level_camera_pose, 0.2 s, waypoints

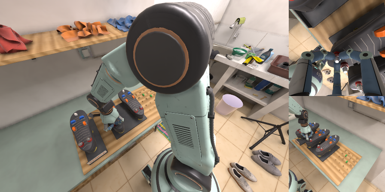R -184 552 261, 0 100 0, 42 0 91, 13, tips 0 -14 132, 14 6 132, -13 8 132. Base. Camera 714, 0 75 67, 100 0 0
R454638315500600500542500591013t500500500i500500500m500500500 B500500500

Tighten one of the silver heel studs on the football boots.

R454638315499600500557500582000t500519484i472487474m525485475
